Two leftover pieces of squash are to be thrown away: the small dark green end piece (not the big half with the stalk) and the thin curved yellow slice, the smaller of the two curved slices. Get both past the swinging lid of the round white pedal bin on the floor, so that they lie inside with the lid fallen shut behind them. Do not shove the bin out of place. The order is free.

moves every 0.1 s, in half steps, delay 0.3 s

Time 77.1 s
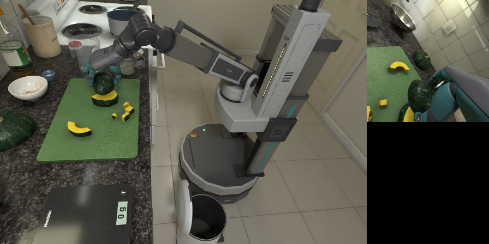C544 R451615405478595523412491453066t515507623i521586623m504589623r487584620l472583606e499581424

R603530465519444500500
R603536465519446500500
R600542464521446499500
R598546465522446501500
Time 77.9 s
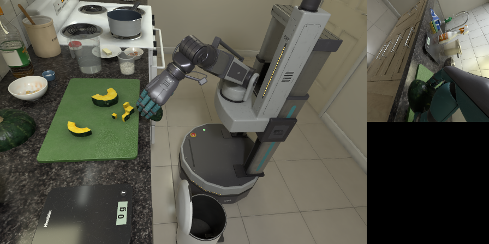C544 R491629390456586524468510406066t515507623i521586623m504589623r487584620l472583606e532593423

R589572473521446499500
R585576474521446499500
R581582476521446499500
R581588478521444499500
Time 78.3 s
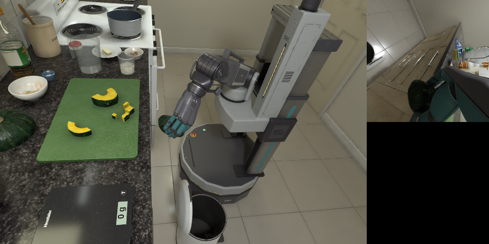C544 R510643384446582518507525404066t515507623i521586623m504589623r487584620l472583606e544603421

R579594479522444501500
R575598480522446501500
R571604482522446498500t499523496r501497500
R566608485522446498500
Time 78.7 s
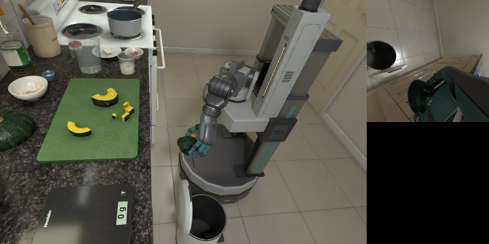C544 R529663378439579506547542422066t515507623i521586623m504589623r487584620l472583606e553617417

R560612487520446497500
R554616488520448497500
R549620491520450497500
R542622493517452497500
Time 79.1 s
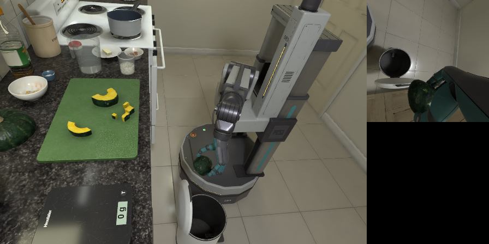C544 R542684374438579495569551449066t515507622i521586623m504589623r488584620l472583606e560633411

R535622495514452496500
R527624498512454497500
R522626498512456497500
R519626500510456496500
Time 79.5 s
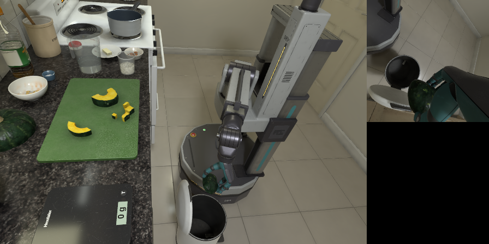C544 R552713372444581483583555488066t515507622i521586623m504589623r488584620l472583606e564653405

R513626502507458496500
R508626505505458497500
R501626506502458496500
R497622507500460496500
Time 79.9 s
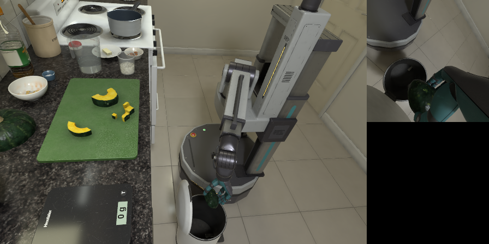C544 R556738371451583473583554515066t515507622i521586623m504589623r488584620l472583606e565675401

R494608506498464497500
R493588504496470498500
R493560504496478498500
R496536505497488499500
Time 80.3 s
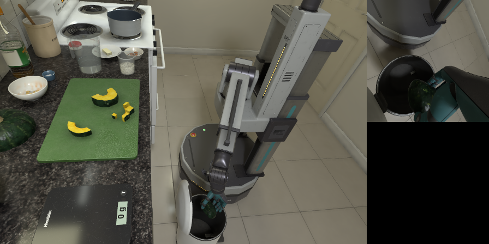C544 R556764372462584461576552538066t515507622i521586623m504589623r488584620l472583606e562697400

R498514504500494500500
R498502501
hold
hold
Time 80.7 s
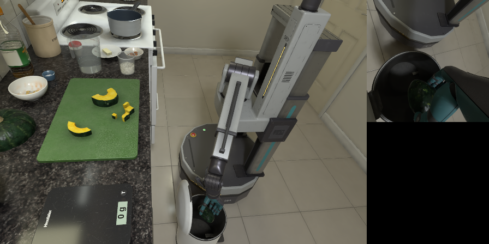C544 R555774372467583455571553546066t515507622i521586623m504589623r488584620l472583606e561705401

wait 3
R500498500
hold
Rt501522496m500490499
hold
hold
R498502501
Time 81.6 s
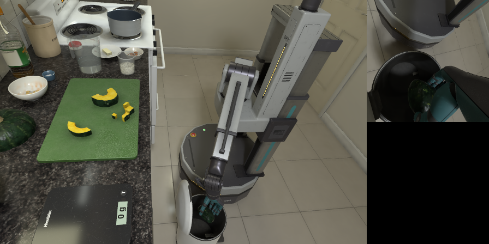C544 R555773372467583456571553546066t515507622i521586623m504589623r488584620l472583606e561705400

R498514501e500516500
R498532501e499532498
R500546500e500548500
R500548500e500550500
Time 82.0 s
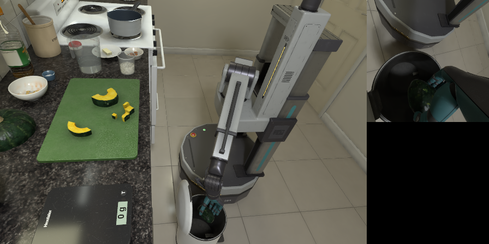C544 R555774372467583455571553546066t516507622i521587623m504589623r488584620l472583606e561706400

R500542500e500544500
R498534501e500536500
R498530501t499522496i500485500e500532500
R498526501e498530501
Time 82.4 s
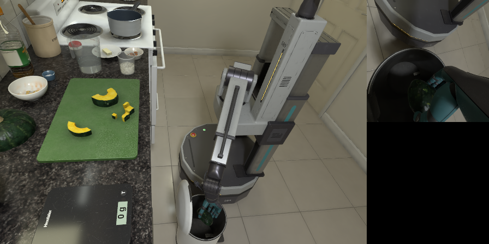C544 R555785372467583455571553546066t516507622i521587623m504589623r488584620l472583606e561716400

R500528500e501532502
R501522502e501526502
Re499514503
hold
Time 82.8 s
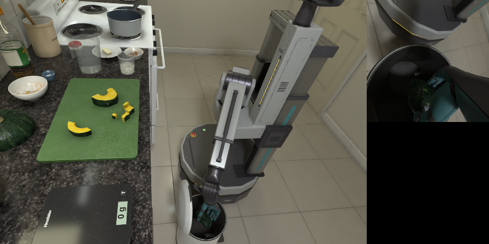C544 R555791372467583455572553546066t516507622i521587623m504589623r488584620l472583606e561722400

hold
hold
hold
Rt499513499i500491501m500494500r500498500
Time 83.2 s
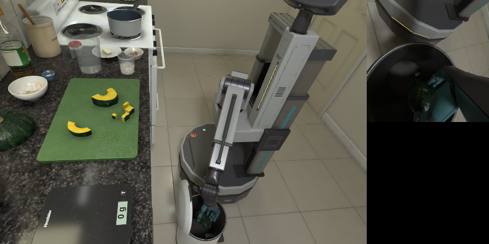C544 R555792372467583455572552546066t516507622i521587623m504589623r488584620l472583606e561724400

Rt500502500i500499500m500499500r500499500
Rt500499500i500501500m500501500r500501500
Rl500501500
Rt500499500i500501500m500501500r500502500l500502500
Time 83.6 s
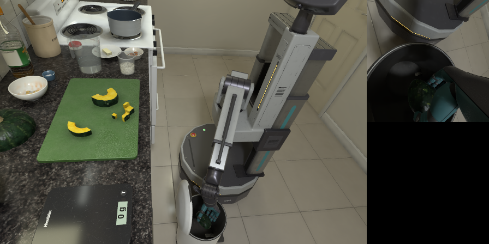C544 R555793372467583455572553546067t516507623i522587623m504590623r488584620l472583606e561724400

Rt500498500i500502500m500502500r500503500l500503499
Rt500495500i500505499m500505500r500508500l500508497
Rt499493500i500507499m500508500r500511500l500511496
Rt499493499i500507498m500508499r500510500l500510496
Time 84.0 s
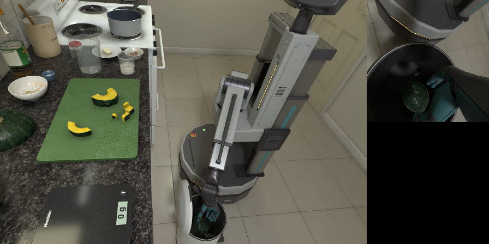C544 R555793372467583455572553546069t516505623i522588623m504591623r488585620l472584606e561724400

Rm500504500
Rm500501500
Rm500498500
hold
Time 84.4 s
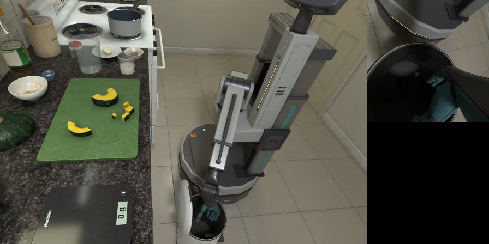C544 R555793372467583455572553546086t515497622i522597621m504600623r488597620l472596602e561724400

Rm500499500
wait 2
R500488500500502500500t500504500i499497500m500497500r500499500l500498501
R502472499500506500500t500507500i499494501m500493500r500495499l500495502
R504448500500512500500t500510500i500491502m500490500r500492499l500493503
R507426500500516500500t500511500i500492501m500489500r500490500l501491503
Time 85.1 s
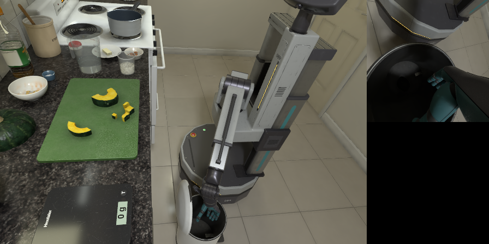C544 R555792372467583456572553546085t515497622i521597621m504598623r488598620l472596601e561723400

R508400498499520498500t500509500i500491501m500495500r500495500
R509382495498524497500t500501500m500495500r500494500l500498501
R507374496496528498500t500499500i500497500m500497500r500496500
R505372497494528499500t500499500l500499500
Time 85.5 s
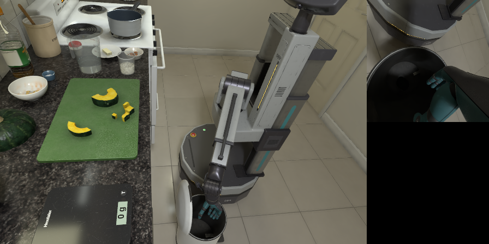C544 R557777372463583459576552538062t515509622i521586623m504586623r488588620l472587605e563711401

R501370497493528497500t500502500r500498500l500498501
R496370498491528496500
R491370496489528497500t500505500i500497500m500498500
R486370497489528497500t500500501i500500501m500499500l500501500
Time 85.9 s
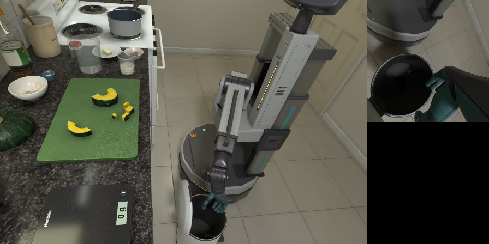C544 R558750371457583465583552520059t515510622i521583623m504583623r488584619l472586605e564689404

R480372498488530496500t500501500l501500500
R476372499485532495500m500501500
R468374498485532495500l500499500
R464374499483532496500i500501500
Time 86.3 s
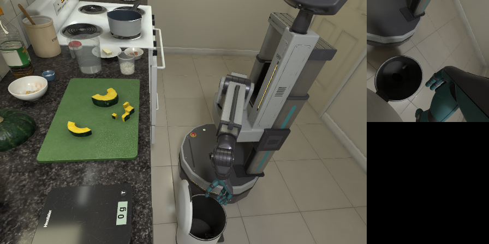C544 R556726370453582467586551501055t515512622i521582623m504582623r488584619l472585605e563667408

R455376500483534496500
R448380499482536494500
R440384497482538494500
R435386498482538497500
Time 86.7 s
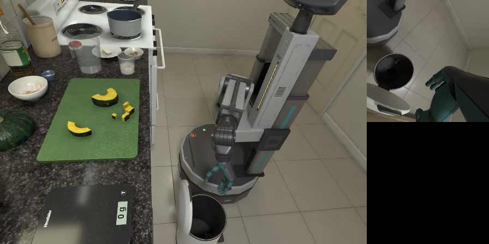C544 R549699370448580470585546476056t515512622i521583623m504583623r488583619l472584606e559648412

R427390500482538497500
R420394500481538495500
R415398499482538494500
R410402499483540496500
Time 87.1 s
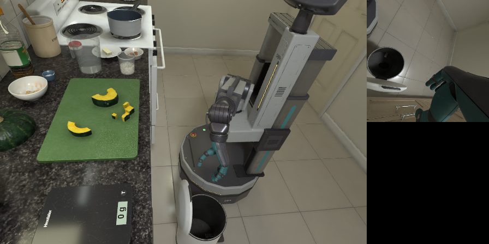C544 R537675370444579475577538448056t515512622i521584623m504583623r488583619l472584605e551630416

R405406502485540498500
R399412504483540499500
R394418504482540497500
R390424504483538496500
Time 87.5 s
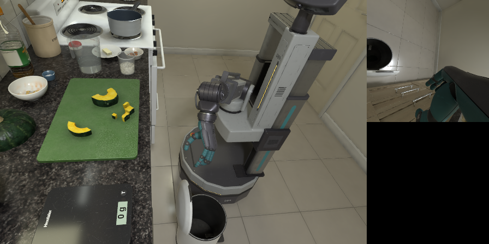C544 R519654370441579482560527425056t515512622i521584623m504583623r488583619l472584605e540615417

R387430507485538498500
R383436509486538499500
R379442509486538499500
R375450511486538499500
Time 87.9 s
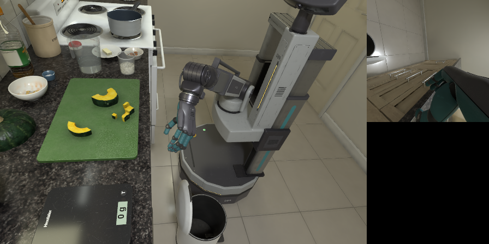C544 R494636371439579491534515407056t515512622i521584623m504583623r488583619l472584605e526603418

R372460513487538498500
R370468514488536500500
R368480515488534500500
R368494515489534502500
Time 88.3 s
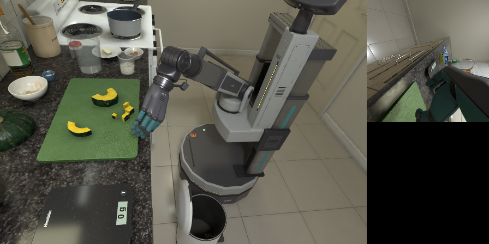C544 R469626374440580500508505400056t515512622i521584623m504583623r488583619l472584605e509595417

R370510514491532501500
R376522513496530500500
R394536511497524499500
R420540507498516501500
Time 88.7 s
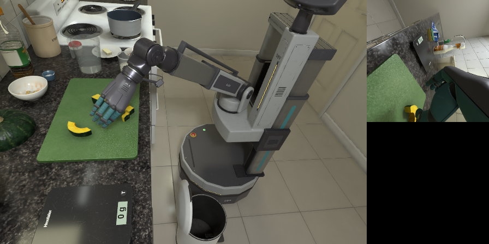C544 R443624377441581509483498401056t515512622i521584623m504583623r488583619l472584605e491594415

R447536505501510502500
R471526502501506502500
R487514501
R494504501
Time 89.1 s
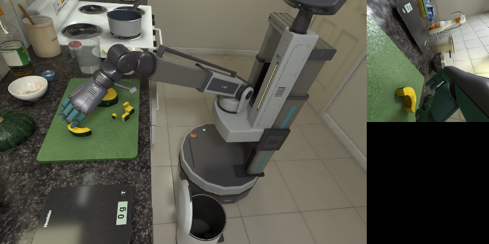C544 R426631379443581515471498404056t515512622i521584623m504583623r488583619l472584605e477600412

hold
hold
hold
hold
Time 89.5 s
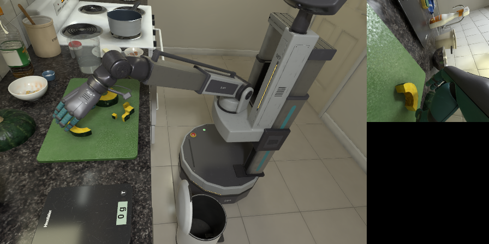C544 R424633378443581516469498405056t515512622i521584623m504583623r488583619l472584605e476602412

hold
R499500503
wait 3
R500504500
R502512496
R505522492
R505530490502502499500
R503536493
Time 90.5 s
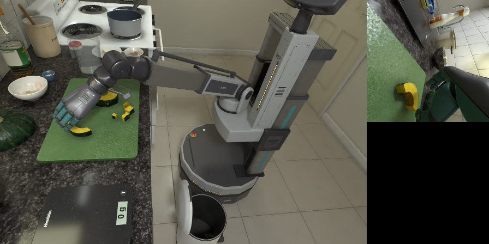C544 R424634378443581516469498405056t515512622i521584623m504583623r488583619l472584605e477603411

R499534498
R499528503
R499518503
R498508501
